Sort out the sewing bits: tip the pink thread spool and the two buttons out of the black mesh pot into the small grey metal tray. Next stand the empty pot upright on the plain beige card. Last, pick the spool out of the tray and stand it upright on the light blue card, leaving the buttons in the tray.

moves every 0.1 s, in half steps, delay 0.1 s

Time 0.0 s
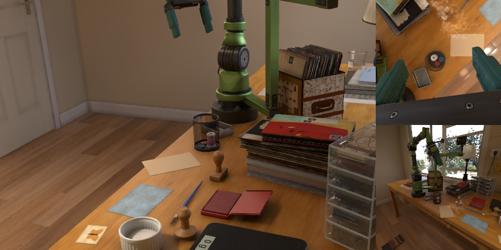C521 R500560583520591464412500452094e537519664

hold
R499508504501498498500
R495520509500494497500
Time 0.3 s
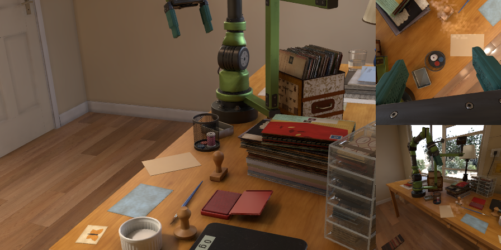C521 R500560584520591464413500451094e537519664

R492540517499488494500
R489564527502482491500
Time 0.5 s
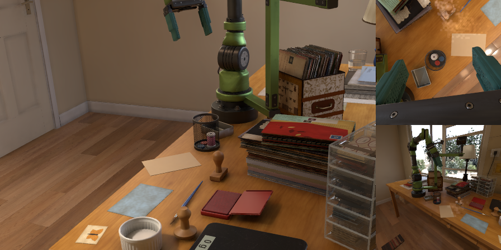C521 R500563585523591464414501449094e537519664

R486584534501476486500
R485596539498472483500
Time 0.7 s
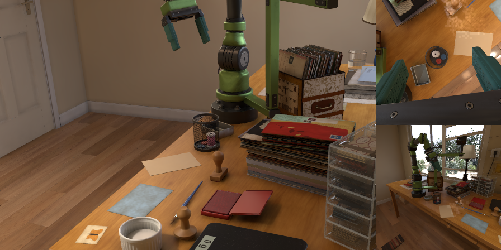C521 R498572588529590467419505442094e536519664

R487602536492472481500
R490604533487472477500
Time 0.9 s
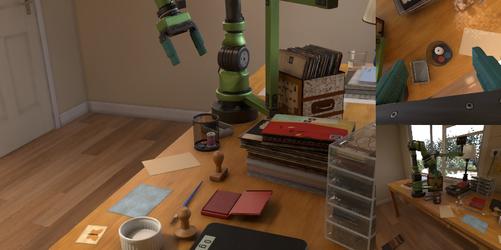C521 R497583592539587469426510433094e533519661

R496604528482474478500
R502604520476478476500
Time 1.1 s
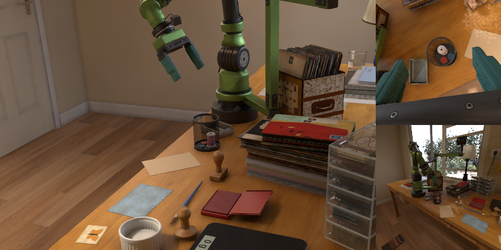C521 R496591595547582469432512427094e529519655

R505598509470482476500
R509588502468488480500
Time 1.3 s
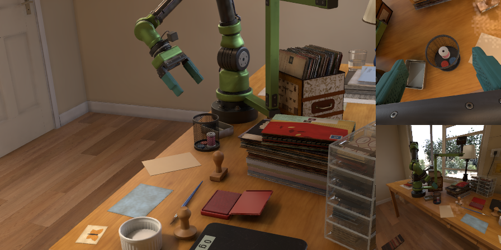C521 R496606598560572465441510420094e522520649

R511568499473492486500
R510546497479496491500
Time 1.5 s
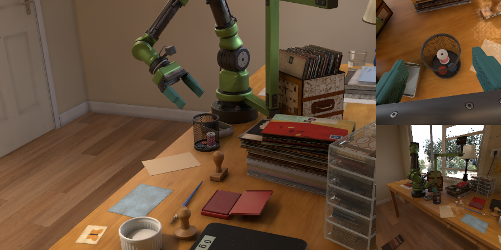C521 R497615598566563459445505417094e513524642

R504524498488498496500
R501508498
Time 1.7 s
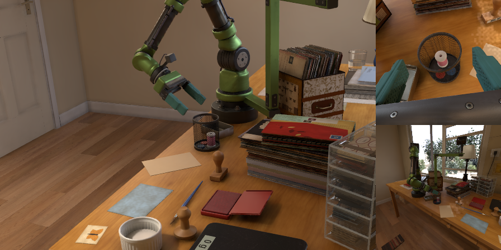C521 R498619597569558456446500416094e507526639

R501500498500500500500
hold
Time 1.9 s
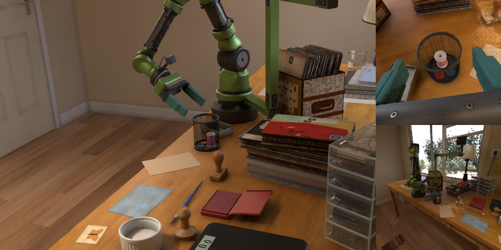C521 R498620597569557456446500416094e506527638

hold
R501506498
R505518497
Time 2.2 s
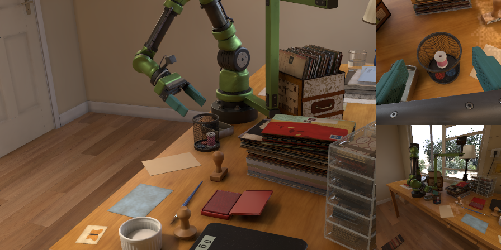C521 R498620597569557456446500416094e506527638

R511538493
R517556488
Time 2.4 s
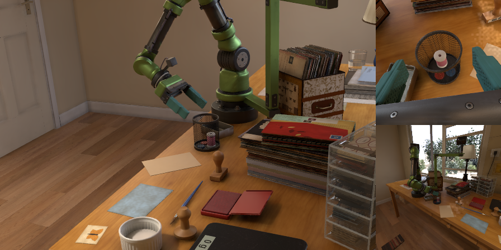C521 R499622596569557456446500416094e505527637

R525568484
R529572482
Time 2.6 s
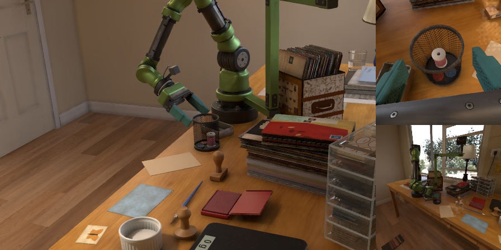C521 R501627595569557456446500416094e502530634

R526564483
R522550485e487528462
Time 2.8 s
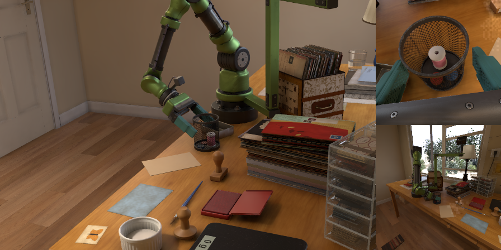C521 R505637593569557456446500416094e499534630

R519534489e494520472
R512520494
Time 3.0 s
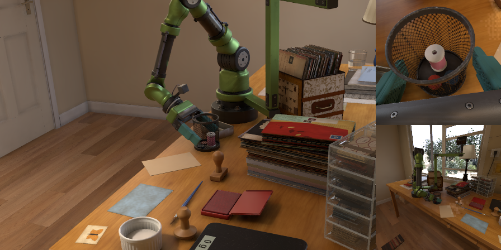C521 R507642591569557456446500416094e497537625

R505510497
hold
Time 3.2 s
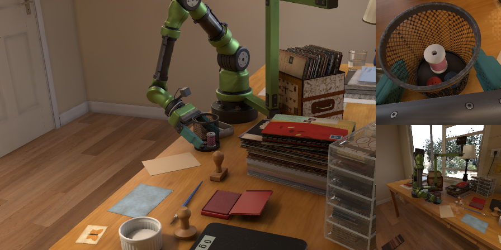C521 R508644591569557456446500416094e496539624

hold
R500500500502500501460
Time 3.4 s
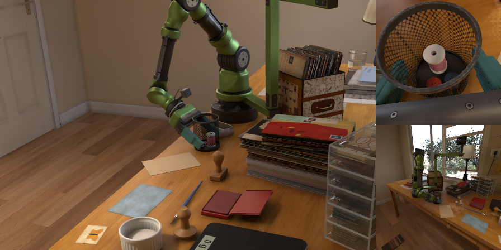C521 R508644591569557456446500416094e496539623

R500500500500500500460
R500500500500500500460
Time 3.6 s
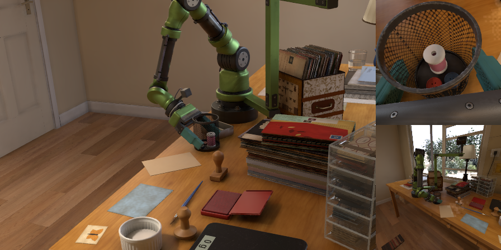C521 R508644591569558456446500416094e496539623

hold
R498500499500500500460
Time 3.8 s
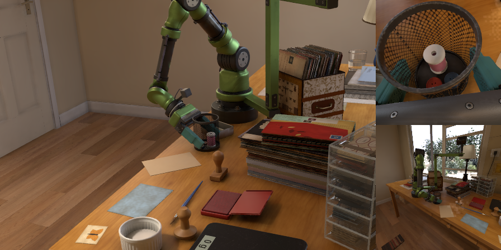C521 R508644591569558456446500416087e496539623

R498500499500500500490
R500498500500500500490
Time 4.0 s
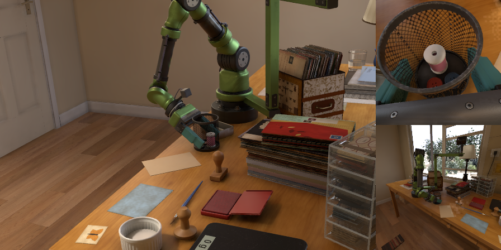C521 R508644590569558456446500416081e496539623

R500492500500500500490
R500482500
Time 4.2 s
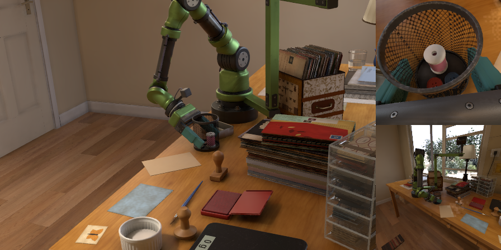C521 R508644590569558456446500416081e496539623

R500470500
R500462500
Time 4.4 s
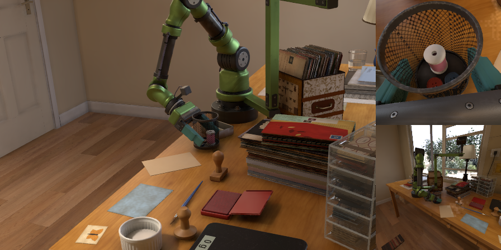C521 R508642590569558456446500416081e497537624

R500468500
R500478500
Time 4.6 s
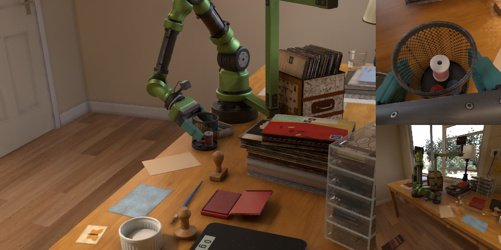C521 R508637590569558456446500416083e500535627

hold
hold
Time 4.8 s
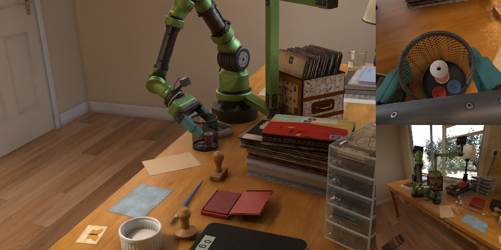C521 R508635590569558456446500416083e501533628

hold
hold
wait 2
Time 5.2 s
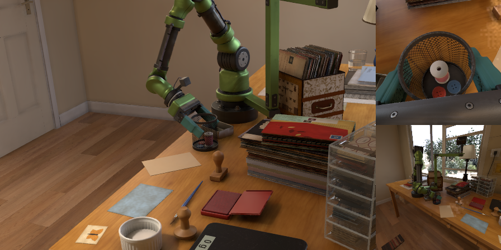C521 R508636590569558456446500416082e501533628

R497496500506502505500
R493488502514502511500
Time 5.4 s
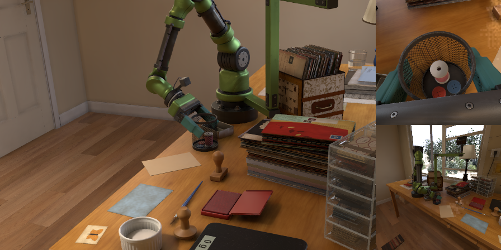C521 R508636590569558456446500416082e501533628

R488480509522504520500
R483474515533506529500
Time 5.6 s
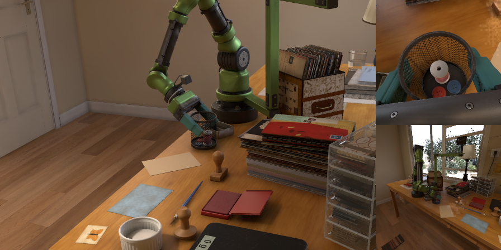C521 R507634591565565460445503417081e505531629

R483470522541508535500
R482470529546508536500
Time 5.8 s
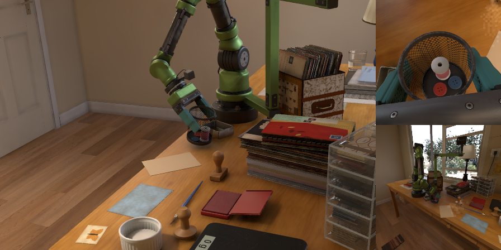C521 R505631593555577468442508419081e513526634

R486476537547508537500
R490482548549510538500
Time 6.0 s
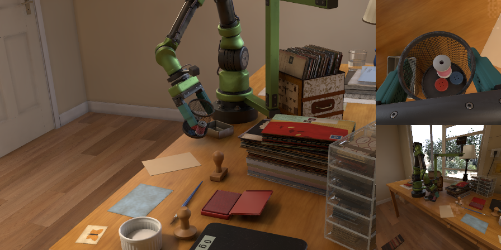C521 R503628597542589482438513422081e521522640

R497492562550510537500
R504502569550510534500
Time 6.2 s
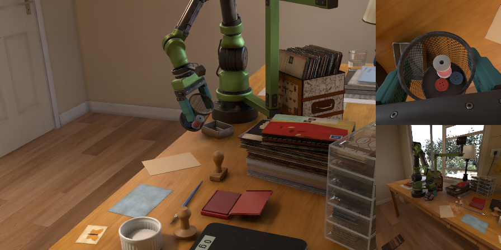C521 R503626603528596497433518428081e526520646

R511512580552510534500
R515518588552508534500
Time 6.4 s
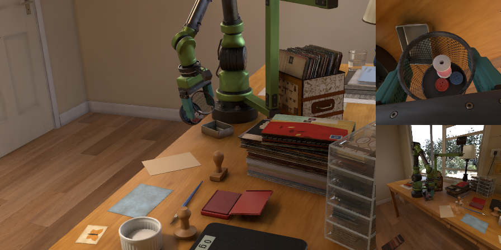C521 R503627610516598515428522434081e529520649

R519522586548506530500
R521526580540506527500e496504476
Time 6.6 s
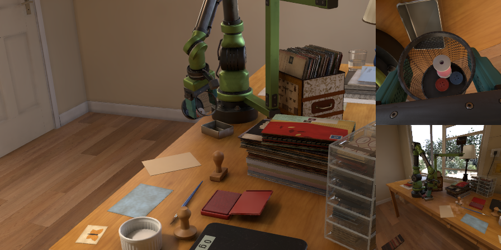C521 R505629620504594533424524440081e530519649

R516520561531504519500e491504475
R509512537519502512500e493504479
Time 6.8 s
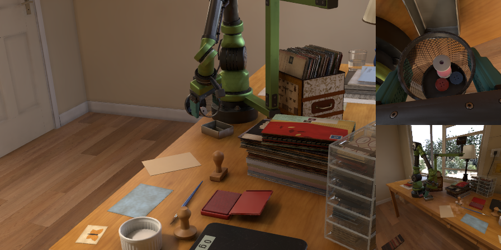C521 R507632628496589546420525445081e530520647

R505506517509502505500
R503502505
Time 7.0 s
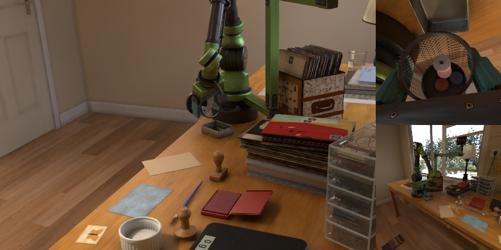C521 R508633632493586551419525447081e529520644

hold
hold
